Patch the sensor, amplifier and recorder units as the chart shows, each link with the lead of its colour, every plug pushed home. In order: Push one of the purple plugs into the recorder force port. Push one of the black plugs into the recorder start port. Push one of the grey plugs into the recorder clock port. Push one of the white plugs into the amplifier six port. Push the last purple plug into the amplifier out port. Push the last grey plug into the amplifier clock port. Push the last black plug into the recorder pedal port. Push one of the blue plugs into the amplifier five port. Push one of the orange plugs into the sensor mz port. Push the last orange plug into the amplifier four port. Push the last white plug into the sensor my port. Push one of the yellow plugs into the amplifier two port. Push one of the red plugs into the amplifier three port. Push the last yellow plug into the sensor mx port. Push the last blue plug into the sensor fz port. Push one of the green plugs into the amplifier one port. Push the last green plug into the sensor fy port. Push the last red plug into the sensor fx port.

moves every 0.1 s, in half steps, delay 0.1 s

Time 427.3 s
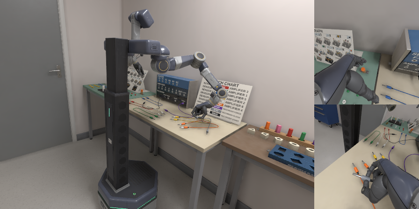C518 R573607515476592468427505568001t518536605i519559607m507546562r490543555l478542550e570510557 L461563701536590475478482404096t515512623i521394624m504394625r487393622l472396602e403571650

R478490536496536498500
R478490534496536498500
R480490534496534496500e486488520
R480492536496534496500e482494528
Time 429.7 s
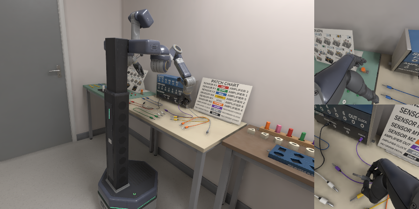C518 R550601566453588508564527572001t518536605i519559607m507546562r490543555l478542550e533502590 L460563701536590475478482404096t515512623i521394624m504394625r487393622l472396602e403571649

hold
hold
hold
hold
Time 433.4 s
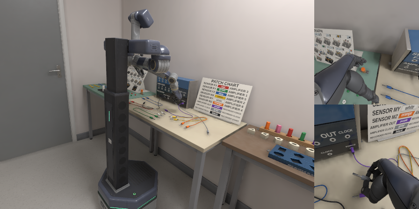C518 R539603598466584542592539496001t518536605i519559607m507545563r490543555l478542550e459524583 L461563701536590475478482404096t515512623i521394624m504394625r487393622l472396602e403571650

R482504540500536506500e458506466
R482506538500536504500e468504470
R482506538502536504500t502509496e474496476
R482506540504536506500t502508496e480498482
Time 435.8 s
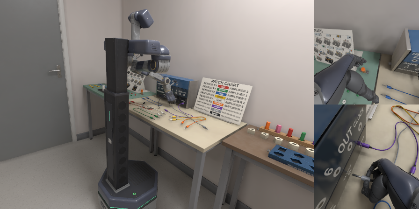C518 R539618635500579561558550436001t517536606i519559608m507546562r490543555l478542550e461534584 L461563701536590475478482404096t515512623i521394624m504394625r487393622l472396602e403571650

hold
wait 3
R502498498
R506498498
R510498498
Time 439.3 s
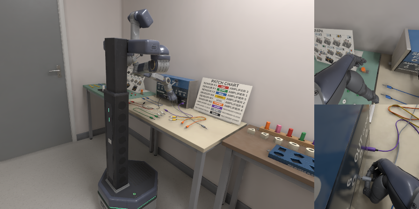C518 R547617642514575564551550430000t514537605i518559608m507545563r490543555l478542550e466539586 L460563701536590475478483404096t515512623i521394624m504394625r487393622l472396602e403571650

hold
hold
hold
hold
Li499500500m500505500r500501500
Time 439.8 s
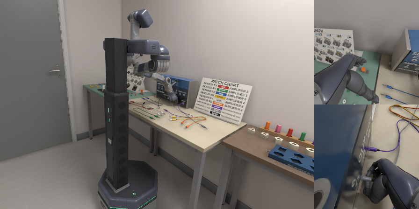C518 R548617642514575564551550430000t514537605i518560608m507545563r490543555l478542550e466540586 L460563701536590475478483404096t515512623i521394624m504394625r487393622l472396602e403571650

Li497500500m500529496r500518501l500505503
Li496500500m501553477r500547490l503533506
Li495500500m502552460r502562461l507560489
Lm502531456r503544450l507557460
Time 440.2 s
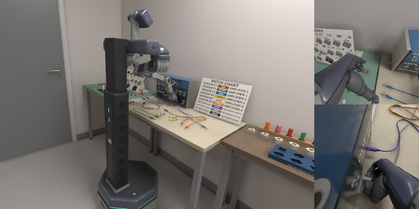C518 R548617642514575564551550430000t514537605i518560608m507545563r490543555l478542550e466540586 L460563701536590475478483404077t515512623i517395624m505446603r488442609l476432608e403571650

Lm501511472r502518458l502529455
Ll501505470
Lm500500496
Lr500500497l501500496
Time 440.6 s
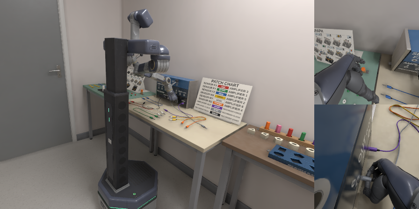C518 R548617642514575564551550430000t514537605i518560608m507545563r490543555l478542550e466540586 L460563701536590475478483404072t515512623i515395624m506457575r490460568l478461562e403571650

hold
hold
hold
R508496502t506520488 L512510474502506500500t500497501i500508502e484504484
R504496498t506515492i503484490m500500502r500499502l500499501 L522520444502512500500t500489502i500517500e482516468
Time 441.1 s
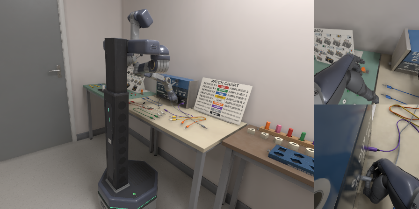C518 R548617642515575564551550430000t514537605i518559608m507545563r490543555l478542550e466540586 L461564699536590475476483404070t515512623i515396624m506456574r490460566l479461560e401572648

Rt504503498i501495496m500500506r500498506l501498505 L530526420504516498500t500489501i500516497e498536456
R502492496t503493501i499505499m500499510l500499506 L535532406504520498500t500488500i500512491e512548448
R492468488t503491502i498507499m500499508r500499508l501498507 L539536398504524498500t500491497i501512484e520552442
R480446476t502490503i499507500m500500505 L543536394504524498500t500490491i501511487e528552436
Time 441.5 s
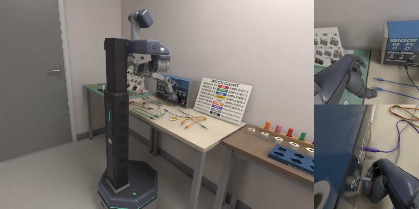C518 R547614641515575565551550430007t517532606i518563607m507544572r490541562l478540557e464538585 L469571679533590473462487409044t515497624i515418616m506456574r490460566l479461560e403581637

R474432452498496500500t500496501i499503501r500499503 L547538396504524498500t500488483i501510492e534550432
R482428426496490498500r500500501l500500501 L551538400506524498500t500491485i501509498e542546428
R505438406494480496500t500501499i500499500 L557538402506524498500t501490490i501506499e558546420
R529450394492474496500t500501499 L565540408504524498500t501490497i501505500e571542408
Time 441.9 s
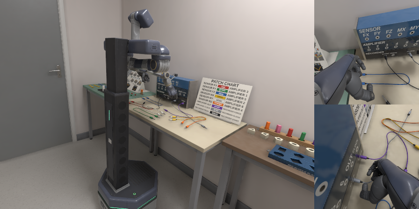C518 R544599626511576564558547434013t517528607i517566608m507544574r490540566l479539559e454526580 L480580657529591471446491417025t516483607i517430608m506456574r490460566l479461560e414592620

R543460390492470496500e500486502 L575540416504526496500t501488499i500504500e575532406
R547462392492468496500e512508510 L584538425504526496500t500497499i501505498m500500499l500500499e581520400
R551462394492468494500e530506524 L592538435504524496500t500502500i500502500m500501500e568508420
R553462394492468492500e550508538 L598538443504522496500t501500500m500500501e524502470
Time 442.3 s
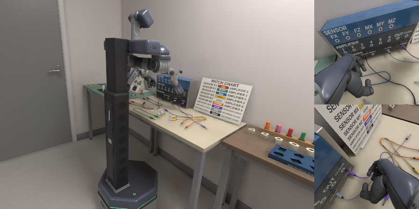C518 R554590602499580560573542446012t517528606i517566608m507544574r490540566l479539559e458524583 L499589640526591468430495429015t517476606i518435607m506456573r490460566l479461559e430597599

R555462396490468492500e574516550 L600536451504522496500t501497500m500500501e470498556
R559460400490468492500 L598534461504520496500t501496500e457490612
R561462402492466492500 L592528467502518494500t500495499i501506498m500500499e483484616
R565462402494466492500 L574522476502514496500t500489496i502512495m500500497r500500497l501499498e506484582
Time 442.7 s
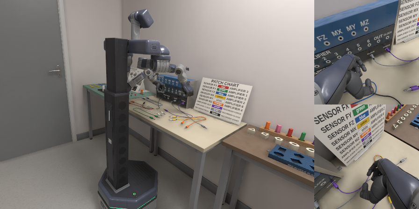C518 R567582580490584553587534463012t517528606i517566608m507544574r490540566l479539559e480528595 L520597631523592467419499441011t518472606i518435607m506457574r490460566l479461559e425595617

R571462404494468490500 L542510486t500499500i500499500m500500501r500499500l500500501e510490540
R575462404494468490500 L514500494m500500501r500500501l500500501e502498510
R575462406496466490500e690482483 Lm500500502r500500502
R577460412496468490500e674470461 L498496500500500498500
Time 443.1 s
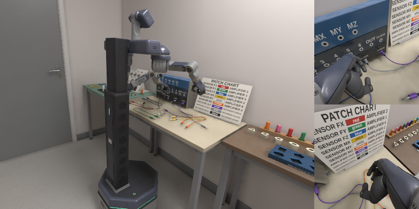C518 R584574559483587547595526485012t517528606i517566608m507544574r490540566l479539559e521527597 L525599629523592467418500443009t518470606i518435607m506457574r490460566l478461560e426594622

R581460416496470490500e654476443 L498498500
R582462420496470490500e636482429
R572468430498474490500e606484431
R554474444498480492500e572486444
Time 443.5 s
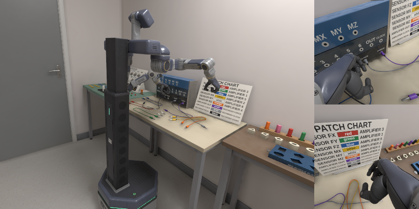C518 R602566541479589540598519507012t517528606i517566608m507544574r490540566l479539559e551522582 L526599629523591467418500443010t518471606i518435607m506457574r490460566l478461560e426594622

R528484470
R506494492500498498500
hold
hold
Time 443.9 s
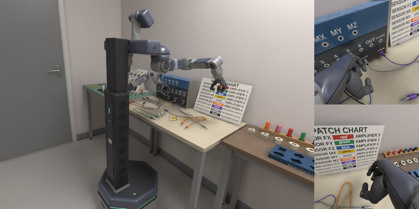C518 R605564537479590538598518512012t517528606i517566608m507544574r490540566l479539559e556521578 L525599629523591467418500443010t518471606i518435607m506457574r490460566l478461560e426594622

hold
hold
L498500500
hold
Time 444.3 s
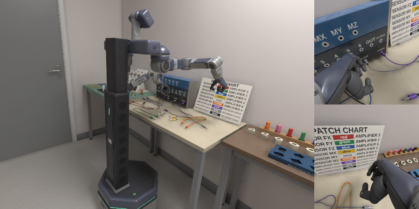C518 R605564537479590538598518511012t517528606i517566608m507544574r490540566l479539559e556521578 L526599629523591467418500443010t518471606i518435607m506457574r490460566l478461560e426594622

L496500500
L496500500
hold
hold
B497498500
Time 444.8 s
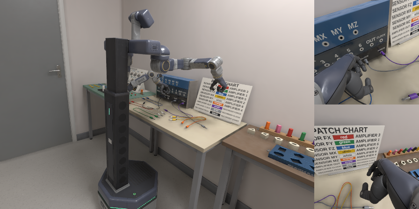C518 R605564538479590538598518511012t517528606i517566608m507544574r490540566l479539559e556521578 L525599629523591467418500443010t518471606i518435607m506457574r490460566l478461560e426594622

B488492500
B477485500
B466478500
B457472500
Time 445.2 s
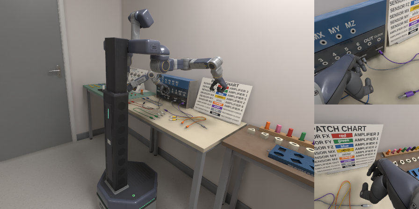C518 R603564531479590538598518511012t517528606i517566608m507544574r490540566l479539559e553521567 L523599622523591466418500443010t518471606i518435607m506457574r490460566l478461560e423595610

B452469500
B452469500
B455471500
B461475500
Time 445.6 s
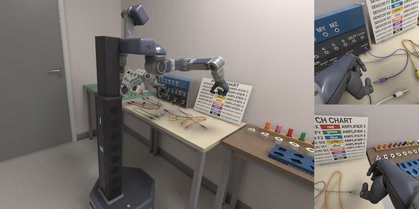C518 R596564504480590539598517511012t517528606i517566608m507544574r490540566l479539559e546521543 L516598596523592467418500443010t518471606i518435607m506457574r490460566l478461560e417594586

B469480500
B480487500
hold
hold
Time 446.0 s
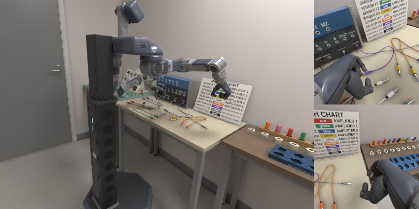C518 R593564490479590539598517511012t517528606i517566608m507544574r490540566l479539559e543521533 L513598582523592467418500443010t518471606i518435607m506457574r490460566l478461560e414594576

hold
hold
hold
hold
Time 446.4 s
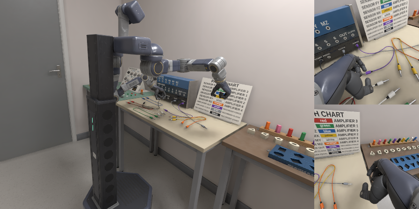C518 R593564493479590538598518511012t517528606i517566608m507544574r490540566l479539559e543521533 L513599585523591466418500443010t518471606i518435607m506457574r490460566l478461560e414594576

hold
hold
hold
hold
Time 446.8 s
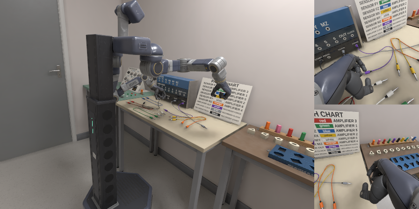C518 R593564492480590539598518511012t517528606i517566608m507544574r490540566l479539559e543521533 L513599584523592467418500443010t518471606i518435607m506457574r490460566l478461560e414594576

L494530498
L492558496e499518400
L498556492e500510420
L504544492e484498488
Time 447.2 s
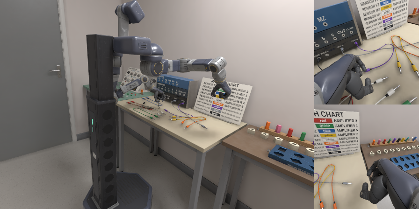C518 R593564492479590538598518511012t517528606i517566608m507544574r490540566l479539559e543521533 L512607583523591466418500443010t518471606i518435607m506457574r490460566l478461560e413597561

L502540494e472494526
L498524496
L498506498
hold
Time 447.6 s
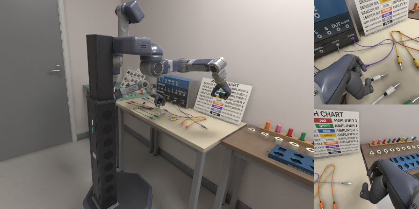C518 R593564492479590538598518511012t517528606i517566608m507544574r490540566l479539559e543521533 L513614582523591467418500443010t518471606i518435607m506457574r490460566l478461560e409596565

hold
L502518492
L508538484500502500500
L510548480
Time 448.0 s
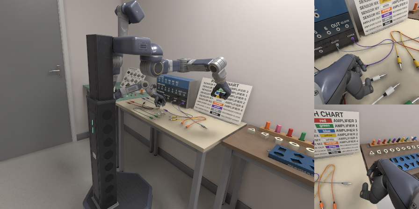C518 R593564492479590539598518511012t517528606i517566608m507544574r490540566l479539559e543521533 L514617581523592467417500443010t518471606i518435607m506457574r490460566l478461560e408595567

L512548478t500499500
L508538484t500496499i500503499m500500499r500500499l500500499
L502528490t500499500i500502500m500499500r500499500l501500500
L500514496t500496499i501504499m500500499r500500499l501500499
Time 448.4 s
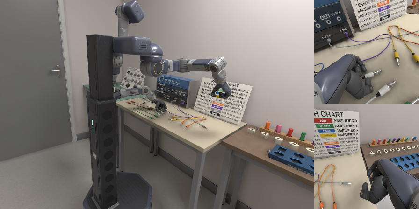C518 R593564492479590538598518511012t517528606i517566608m507544574r490540566l479539559e543521533 L517626577522592466417500444008t518469606i518436607m506457574r490460566l478461559e406595569

Lt500501501i500500501m500500501r500500501l501500500
Lt500493498i501507498m500500499r500500499l500500499
L498502500t501486494i502514493m500500497r500500497l500500498
Lt502480489i504519489
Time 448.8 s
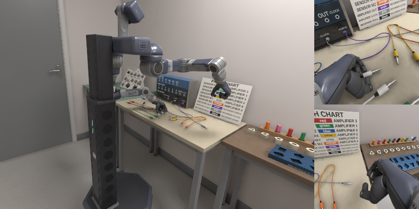C518 R593564492479590539598518511012t517528606i517566608m507544574r490540566l479539559e543521533 L517627577523591466417500444002t518466605i518440606m506456573r490460565l479461559e406595569

Lm500500497r500500497l501500497
Lt502482490i504517490m500500497r500500497
Lt502482490m500500497l501499498
Lm500500497r500500497l500500498
